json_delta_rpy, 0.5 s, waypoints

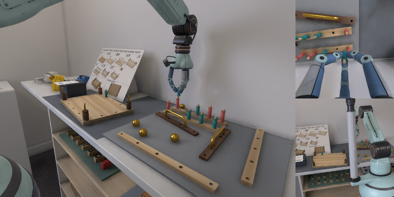R 628 28 113, 1 0 -100, 58 81 0, 9, tips 0 -13 146, 11 6 146, -10 6 146. Base. Camera 33 -362 284, 69 66 -30, 70 -71 3

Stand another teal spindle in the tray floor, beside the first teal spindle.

{"arm": {"position": {"x": -82.6, "y": 174.9, "z": -20.0}, "rotation": {"roll": 0.0, "pitch": 0.2, "yaw": 0.0}, "grip": 0.00, "thumb": {"thumb_x": 0.0, "thumb_y": 10.0, "thumb_z": -5.0}, "index": {"index_x": -13.4, "index_y": -7.5, "index_z": -8.3}, "middle": {"middle_x": 13.2, "middle_y": -7.6, "middle_z": -8.2}}, "base": {"forward": -0.2, "left": -0.1, "turn_left": 0.0}}
